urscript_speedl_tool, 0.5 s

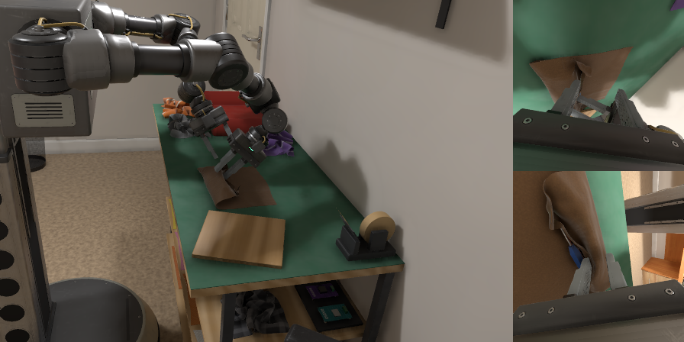R -50 563 1125, -66 73 -16, -71 -68 -18, 26. L -52 535 1218, 55 76 -35, 84 -50 21, 58. Base. Camera 608, 4 44 90, 100 -8 0

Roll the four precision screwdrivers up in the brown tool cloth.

speedl(in_tool([0.000, 0.001, 0.001, -0.02, 0.01, 0.00]), a=5) # right
rq_move(214) # right
speedl(in_tool([0.000, 0.000, 0.000, 0.00, 0.00, 0.00]), a=5) # left
rq_move(120) # left
set_base([0.000, 0.000, 0.000])
